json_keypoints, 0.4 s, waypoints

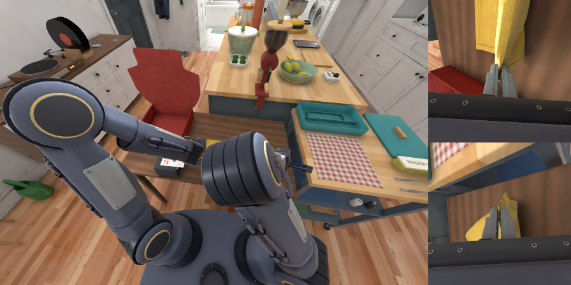R 417 -263 114, 51 -47 -72, -82 1 -58, 4. L 421 123 111, 58 0 -82, -82 1 -58, 4. Base. Camera 46 11 688, 60 9 -79, 15 -99 0
{"right": {"points": [356.4, -206.3, 200.4, 427.0, -263.1, 120.8, 407.5, -263.0, 107.0]}, "left": {"points": [352.2, 123.5, 209.0, 411.4, 123.3, 104.0, 431.1, 123.1, 117.8]}, "base": [0.0, 0.0, 0.000]}

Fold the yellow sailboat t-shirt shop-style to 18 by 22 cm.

{"right": {"points": [328.8, -205.7, 184.4, 399.8, -262.5, 105.1, 379.1, -262.4, 90.5]}, "left": {"points": [326.5, 123.9, 193.7, 384.3, 123.8, 87.8, 405.6, 123.6, 102.5]}, "base": [0.4, -0.6, 0.000]}
